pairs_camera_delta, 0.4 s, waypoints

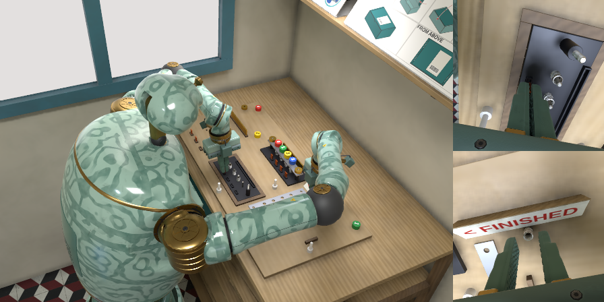R 274 141 1428, -3 76 64, 43 59 -68, 25. L -8 55 1513, 8 78 62, 91 -31 28, 2. Base. Camera 1080, 2 -76 -65

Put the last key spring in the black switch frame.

R: position x=+0 y=+11 z=+10 rotation rx=+0.2 ry=+0.1 rz=+0.1 | L: position x=-2 y=+4 z=+4 rotation rx=-1.5 ry=+2.5 rz=-3.0 grip=-2
